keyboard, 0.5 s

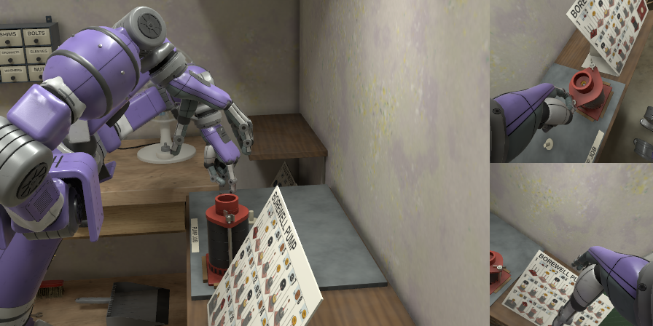R -67 314 989, 0 100 0, 99 0 10, 96, tips 15 -12 123, 21 106 124, 4 106 125, -13 107 122. L -91 514 1338, -31 94 14, -86 -35 39, 0, tips 33 -78 95, 27 -109 122, 5 -40 64, -10 -37 59. Base. Camera 707, -1 33 94, 100 3 0

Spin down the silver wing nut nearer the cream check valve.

L> a27 w14 index 1 -1 -1
